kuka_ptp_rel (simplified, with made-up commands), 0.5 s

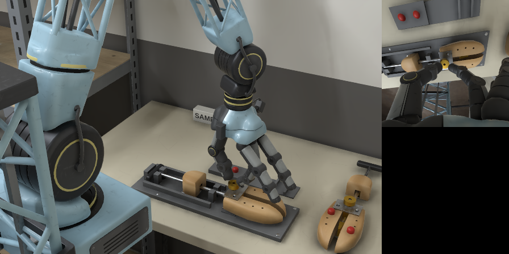R joints 0 18 -17 139 10 25 67, 456 -109 95, -2 -1 -100, -3 -100 1, 12, tips 0 -19 176, 30 125 157, 0 17 178, -30 124 157. Torso joints 470. Camera -390 -672 795, 67 55 -49, 63 -78 -1

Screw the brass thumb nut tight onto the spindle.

PTP_REL {A1 11.66, A2 -0.52, A3 12.90, A4 -0.05, A5 -8.60, A6 -0.46, A7 -44.20}
GRIP(12.3)
